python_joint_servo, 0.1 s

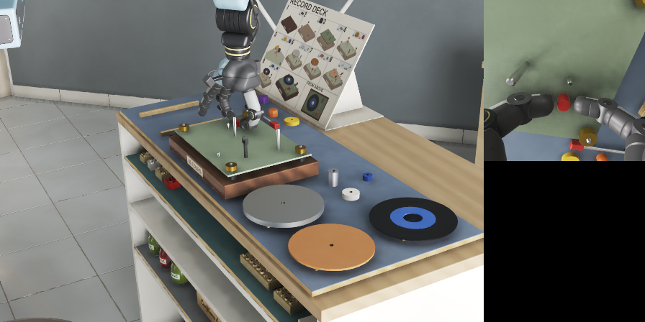R joints 23 64 33 109 -67 30 -57, 648 55 76, -2 5 -100, -42 90 5, 23, tips 0 -25 157, 30 112 167, 0 21 160, -30 112 167. Torso joints 755. Base. Camera 290 -1661 795, 19 89 -42, 97 -22 -4
arm.servo_j([0.406, 1.124, 0.584, 1.905, -1.172, 0.516, -1.002])
arm.gripper.move(0.023)
arm.move_thumb(0.000, -0.025, 0.157)
arm.move_index(0.030, 0.112, 0.167)
arm.move_middle(0.000, 0.021, 0.160)
arm.move_ring(-0.030, 0.112, 0.167)
torso.move(0.755)
base.move(0.000, 0.000, 0.000)

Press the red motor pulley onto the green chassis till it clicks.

arm.servo_j([0.414, 1.109, 0.596, 1.911, -1.157, 0.527, -1.013])
arm.gripper.move(0.016)
arm.move_thumb(0.000, -0.020, 0.158)
arm.move_index(0.030, 0.124, 0.157)
arm.move_middle(0.000, 0.017, 0.160)
arm.move_ring(-0.030, 0.124, 0.157)
